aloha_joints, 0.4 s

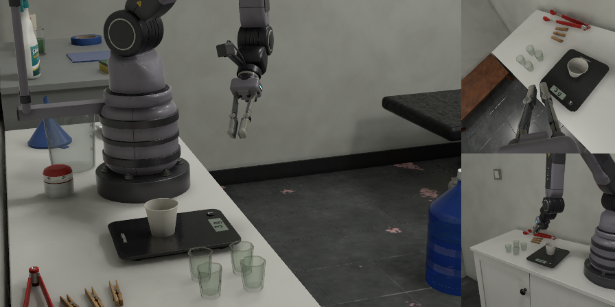R joints -49 36 143 -98 47 4, 302 130 198, 62 -38 -68, -57 -82 -7, 7. Camera 1579 -246 571, -92 26 -30, 28 96 -3
[-0.859, 0.626, 2.493, -1.714, 0.818, 0.064, 0.08]

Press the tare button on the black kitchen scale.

[-0.758, 0.819, 2.545, -1.984, 0.630, 0.463, 0.00]
